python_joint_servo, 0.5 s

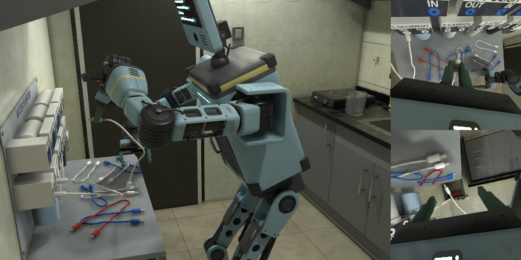R joints 58 64 -61 111 129 -46 98, 396 -165 892, 0 91 -42, -100 0 1, 100. L joints 112 16 -65 96 74 -94 56, 533 -5 1141, 38 -27 -89, -35 -93 13, 14. Torso joints 447. Base. Camera 529 1377 1532, -23 -92 -31, -97 25 -1
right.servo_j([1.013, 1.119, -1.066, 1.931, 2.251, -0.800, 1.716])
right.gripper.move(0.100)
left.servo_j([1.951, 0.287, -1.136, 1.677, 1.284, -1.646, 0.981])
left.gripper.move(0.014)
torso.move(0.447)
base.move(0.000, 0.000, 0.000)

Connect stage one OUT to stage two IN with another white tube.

right.servo_j([1.075, 1.059, -1.088, 1.940, 2.191, -0.812, 1.807])
left.servo_j([1.907, 0.380, -1.157, 1.721, 1.188, -1.695, 1.237])
left.gripper.move(0.000)
